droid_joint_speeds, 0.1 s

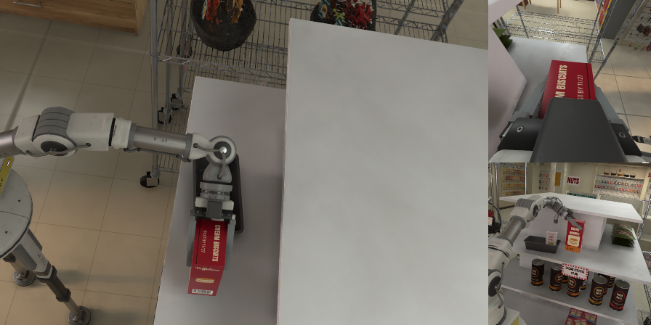R joints -2 52 0 44 -60 87 96, 675 -188 1356, 3 -86 -50, -100 -3 0, 69. Torso joints 475. Camera 637 -594 2410, 8 54 -84, 99 8 14

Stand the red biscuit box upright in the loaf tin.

[-0.25, -0.59, 0.00, 0.78, -0.05, -0.13, 0.22, 0.28, 0.000]
